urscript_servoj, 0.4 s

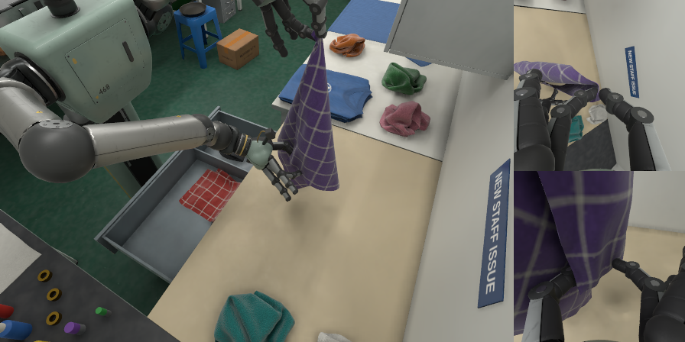R joints 104 15 -122 104 -21 -53 -132, 677 65 978, 86 33 -39, 36 -93 1, 34, tips 0 -27 145, 23 102 129, 0 25 146, -23 99 132. L joints 153 -5 -134 67 -70 33 -40, 674 81 1345, 63 22 -74, 77 -26 58, 0, tips 0 8 146, 23 -81 144, 0 -8 148, -23 -78 145. Torso joints 692. Base. Camera 835 -377 1592, -32 49 -81, 86 50 -4
servoj([1.8110, 0.2563, -2.1338, 1.8202, -0.3744, -0.9214, -2.3026]) # right
rq_move(186) # right
set_thumb([0.000, -0.027, 0.145]) # right
set_index([0.023, 0.102, 0.129]) # right
set_middle([0.000, 0.025, 0.146]) # right
set_ring([-0.023, 0.099, 0.132]) # right
servoj([2.6724, -0.0787, -2.3316, 1.1619, -1.2202, 0.5844, -0.6997]) # left
rq_move(255) # left
set_thumb([0.000, 0.008, 0.146]) # left
set_index([0.023, -0.081, 0.144]) # left
set_middle([0.000, -0.008, 0.148]) # left
set_ring([-0.023, -0.078, 0.145]) # left
set_torso([0.692])
set_base([0.000, 0.000, 0.0000])

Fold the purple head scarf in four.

servoj([1.8149, 0.2673, -2.1216, 1.8561, -0.4012, -0.9437, -2.2859]) # right
rq_move(255) # right
set_thumb([0.000, -0.006, 0.138]) # right
set_index([0.023, 0.097, 0.134]) # right
set_middle([0.000, -0.004, 0.135]) # right
set_ring([-0.023, 0.097, 0.134]) # right
set_thumb([0.000, -0.019, 0.130]) # left
set_middle([0.000, 0.032, 0.121]) # left
set_base([0.000, 0.000, -0.0002])
